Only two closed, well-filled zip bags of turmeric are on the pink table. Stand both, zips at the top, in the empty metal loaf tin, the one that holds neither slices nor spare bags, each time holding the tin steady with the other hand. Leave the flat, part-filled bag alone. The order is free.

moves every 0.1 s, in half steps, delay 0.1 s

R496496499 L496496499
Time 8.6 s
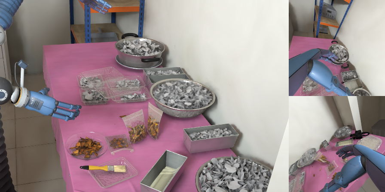C529 R434664529534540585585526454116t515473639i523611642m506611642r489611637e320722447 L460628699588547501520465408116t515527639i523389642m506389642r489388637e346603772

hold
Lr500512501
Lr499551491
Li501500500r500572464
Lr502560437
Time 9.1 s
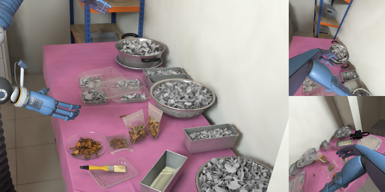C529 R434664529534541585585526454116t515473639i523611642m506611642r489611637e320722447 L459628699588548501520465408116t515527639i523389642m506389642r489426634e346603772

Lr502527446
hold
hold
L498498500r500500498
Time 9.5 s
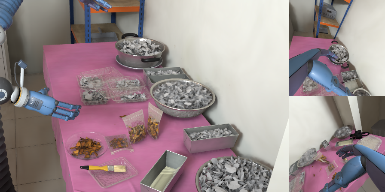C529 R434664529534541585585526454116t515473639i523611642m506611642r489611637e320722447 L459628699588548501520465408116t515527639i524389642m506389642r491469572e346603772

L502504498494502501500t500497501i500504500m500504500
L508512499484504502500t500494502i500507500m500507500
L516522498471504504500t500491502i500510500m500510500
L522530499463504507500t500489502i500510500m500510500
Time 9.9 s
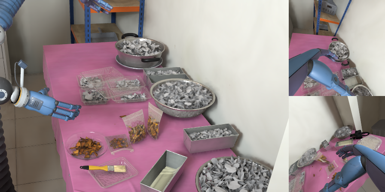C529 R434664529534541585585526454116t515473639i523611642m506611642r489611637e320722447 L461631699587549496519458411114t515523640i524395642m506395642r491469571e346606774

L524534500454504509500t500490503i500510500m500511500
L524532500448500511500t500490502i500510500m500511500
L522532499446496512500t500489500i500510500m500511500
L520532499446494512500t500489499i500511500m500510500
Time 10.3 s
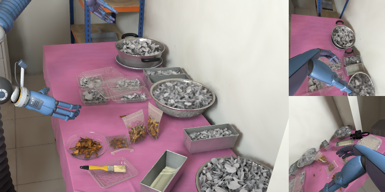C529 R434664529534541585585526454116t515473639i523611642m506611642r489611637e320722447 L467639698584550477522431431085t515509645i524409642m506409642r491469571e347619778

R498498498 L520530499445490514500i500511500m500510500
L520530499445488516500t500497497i500511500m500510500
L523532497445484516500t500495498i500510500m500511500
L521532497445480518500t500495500i500510500m500511500
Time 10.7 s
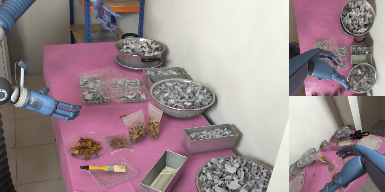C529 R434664529534541585585526454116t515473639i523611642m506611642r489611637e320722447 L472646697581547463535413467065t515502642i524423642m506422642r491469571e347627781

L521532497445478518500t500492501i500511500m500511500
L521530495446476520500t500491501i500511500m500511500
L519530495446474522500t500490501i500505500m500505500e510526503
L519532495446472522500t500490501i500504500m500504500e508526503
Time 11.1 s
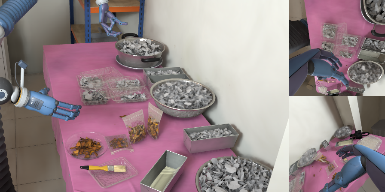C529 R434664529534541585585526454116t515473639i523611642m506611642r489611637e320722447 L477654696581543459551415511040t515491644i524437642m506437642r491469571e347632782

L521532495448468523500t500489500
L521530495448466525500t500497500i500503499m500503499
L519530493448464525500t500486501i499508498m500508497r500499497
L519530493450464525500t499499500i499500500m501500500r500499500
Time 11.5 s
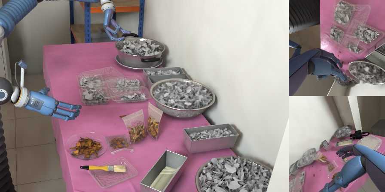C529 R434664529534541585585526454116t515473639i523611642m506611642r489611637e320722447 L483662695582543463557438554026t515481644i524440642m506440642r491469571e348636783

L519530493452462525500t500496500i499500500m501500500
L522530491452460527500t500503499i501496501m500496502
L522530491452458527500e508514501
L521528493452458527500
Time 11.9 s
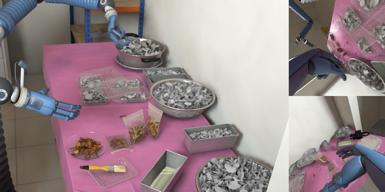C529 R434664529534541585585526454116t515473639i523611642m506611642r489611637e320722447 L488669694583548471544475586022t515477644i524440642m506440642r491468571e348637783

L519528493452456525500
L520528491454454526500
L522526491456454526500
L524528491456454524500
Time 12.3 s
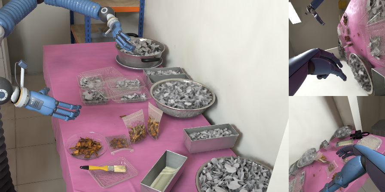C529 R434664529534541585585526454116t515473639i523611642m506611642r489611637e320722447 L493677692580556481513514598023t515477644i524439642m506440642r491468571e348637783

L523528493456452524500
L521528493458450522500
L519524493463452521500
L519522493465454519500
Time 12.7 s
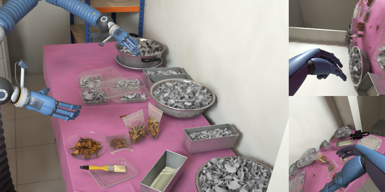C529 R434664529534541585585526454116t515473639i523611642m506611642r489611637e320722447 L498684692574566489473543586023t515477644i524439642m506440642r491468571e352632781

L520522491467452517500e544464478
L522524491465448517500e552476477
L523528493465446517500
L525528494467444515500
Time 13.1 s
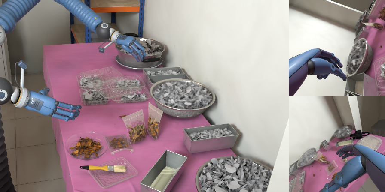C529 R434664529534541585585526454116t515473639i523611642m506611642r489611637e320722447 L503691691566575497439556556023t515477644i524439642m506440642r491468571e360622776

L523530493470442514500
L523528493472442512500
L527532496474442510500
L531542498478446509500
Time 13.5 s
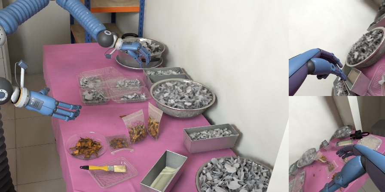C529 R434664529534541585585526454116t515473639i523611642m506611642r489611637e320722447 L508699690557582505418556511023t515477644i524439642m506439642r491468571e373628773

L531544498485456506500
L528540500492468503500
L522530499496482501500
L514520500498492500500
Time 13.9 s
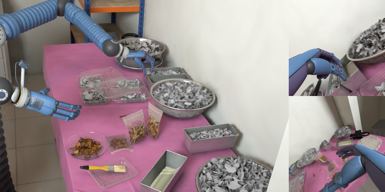C529 R434664529534541585585526454116t515473639i523611642m506611642r489611637e320722447 L514710691550586512416551481023t515477644i524439642m506439642r491468571e385650771

L508508501
hold
hold
L498496498
hold
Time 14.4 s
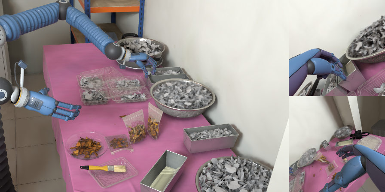C529 R434664529534541585585526454116t515473639i523611642m506611642r489611637e319722447 L516712691550586512417551479023t515477644i524439642m506439642r491468571e387655770

L498498500t500498500i500502500m500502500
R496496499 L504512503t500499500i499500500m500501500
L508528503t500492500i499503499m500504498r500500499
L506544501t500498500i500502500m500502500r500501500
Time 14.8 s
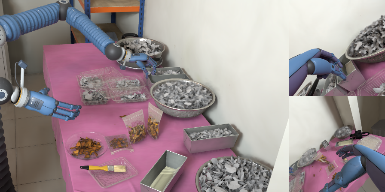C529 R434664529534541585585526454116t515473639i523611642m506611642r489611637e320722447 L517714691550586512417551479021t515476644i524440642m506441642r491468571e388656770

L504548501t500497500i500501500m500502500
L500540500t500494500i500503499m500503499r500500498
L498526500t500492500i499504499m500504499r500500496
L496510499t500492500i499504499m500504499
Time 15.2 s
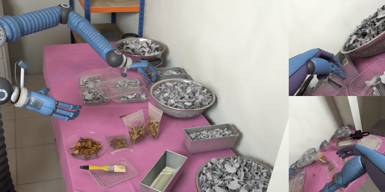C529 R434664529534541585585526454116t515473639i523611642m506611642r489611637e320722447 L518724692550586512417551479013t515471644i523443642m506444642r491469570e389661769

Lt500506499i501500501m500498501r500500502
Lt500509499
Lt500504500i501499501m500498501
Li500503501
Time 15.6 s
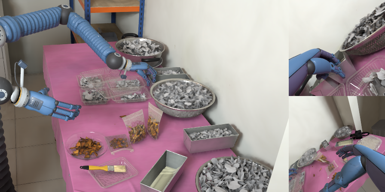C529 R434664529534541585585526454116t515473639i523611642m506611642r489611637e320722447 L518726692550586512417551479011t515471644i524445642m506444642r491469569e389661769

Li500505500
Li500505500
hold
Lt500491499i499504498m500504498r500500499
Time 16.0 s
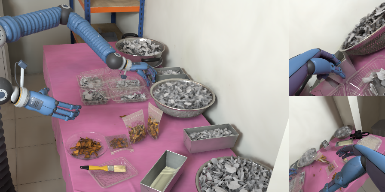C529 R434664529534541585585526454116t515473639i523611642m506611642r489611637e320722447 L518726692550586512417551479010t515471644i524449642m506444642r491469570e389661769

Lt501481498i498508496m500509496r500500496
Lt502475497i497510495m500511495
Li497511495r500499496
Lt502477497i497514495m499510497r500499496
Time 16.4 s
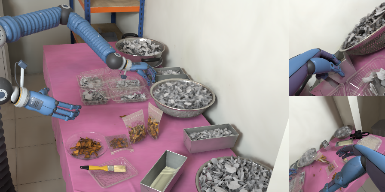C529 R434664529534541585585526454116t515473639i523611642m506611642r489611637e320722447 L518726692550586512417551479001t515465644i524450642m506448640r491468567e389661769

Lm499510496
Lr500499497
Lt503476497r500499497
hold
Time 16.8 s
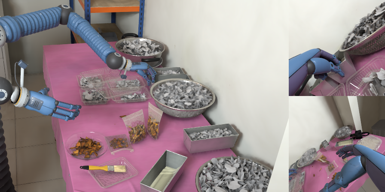C529 R434664529534541585585526454116t515473639i523611642m506611642r489611637e320722447 L518726692550586512417551479000t514465644i525452642m506449641r491467563e389661769

Lr500499497
L498492500
L496490499
Lr500498499
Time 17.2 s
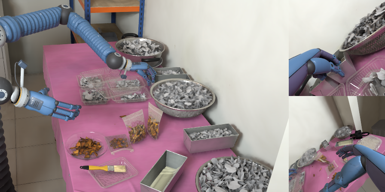C529 R434664529534541585585526454116t515473639i523611642m506611642r489611637e320722447 L518726692550586512417551479000t515466644i525452642m506450641r491466559e389661769

hold
hold
L497486504
L495478509
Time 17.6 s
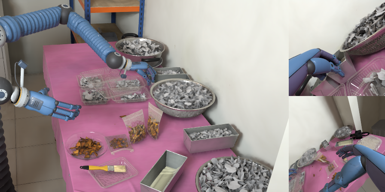C529 R434664529534541585585526454116t515473639i523611642m506611642r489611637e320722447 L518725692550586512417551479000t515466644i525452642m506450641r491464558e389661769

L494470511
L495466507502502498500
L495460503
L496452501500500498500
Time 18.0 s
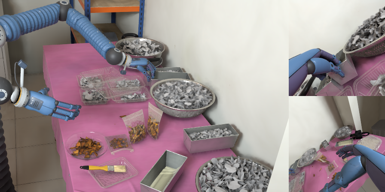C529 R434664529534541585585526454116t515473639i523611642m506611642r489611637e319722447 L517720694550586513417551480001t514466644i525452643m506449641r491464558e388656770

L498430502
R498496500t500502501i500498500m500498500r500498500 L494412499t505475496i496513493m499511494
R503498505t500505502i500495500m500495500r500495500 L475404488500506498500
R510502512t500507502i500492500m500492500r500492500 L455412477500512498500
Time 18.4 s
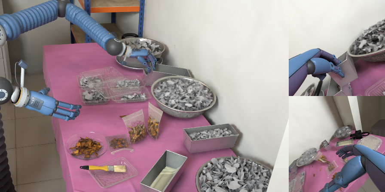C529 R434664529534541585585526454116t515474639i523609642m506610642r489610637e320722447 L516705694550586512417551480001t514466644i525452643m506449641r491464558e385651771

R519506519496502499500t500509502i500490500m500490500r500490500 L442444469500522500500
R528508526492504499500t500510501i500490500m500489500r500490500 L438474465500532500500
R535510535486506500500t500508503i500490500m500489500r500489500 L438490465500538500500
R541510540482508499500t500510500i500490500m500490500r500490500 L440496467500538500500
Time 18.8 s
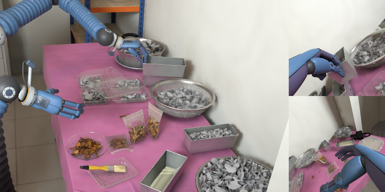C529 R440666534535544583584524451096t515486642i523597642m506597642r490598637e324721449 L505695687552585504415552496000t515466644i525452642m506450641r491464558e377635773

R542510543478508499500i500489500m500490500r500489500 L440496467500538502500
R542512543476510499500t500504498i500489500m500490500r500490500e560478531 L440496467500538502500
R542510543476510500500t500503499i500489500m500489500r500489500 L440494465500538502500
R544510545476510500500t500508499i500490500m500489500r500489500 L443496463500540500500
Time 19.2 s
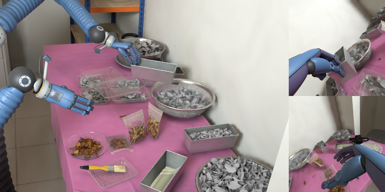C529 R450670543540557572581515443077t515491644i523583642m506583642r490584637e336716454 L492695679550586490416551520000t515466644i525452642m506450641r491464558e367622774

R544510545476510499500t500510500i500490500m500489500r500489500 L445496462500540500500
R544512545476510499500t500508501i500490500m500489500r500490500 L445500462500538502500
R544512543476510499500t500508501i500489500m500490500r500490500e558474543 L447500460500538502500
R544512543476510499500t500510501i500493500m500495500r500495500 L449500458500538500500
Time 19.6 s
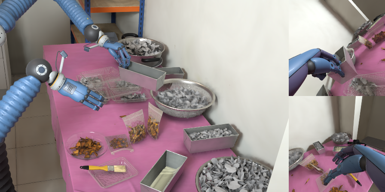C529 R460674552545568557577504436052t515502643i523569642m506569642r490570637e348709460 L481695670545587477425550543000t515466644i525452642m506450641r491464558e360617775

R542514545478510499500t500511501i500495500m500495500r500495500 L450504456500538500500
R544510545476510499500t500511501i500496500m500496500r500496500 L452504455500538502500
R544512547476510500500t500511500m500496500e554454544 L454504453500540502500
R544512547476510500500t500504500i500497499r500498500e552428532 L457506451500540502500
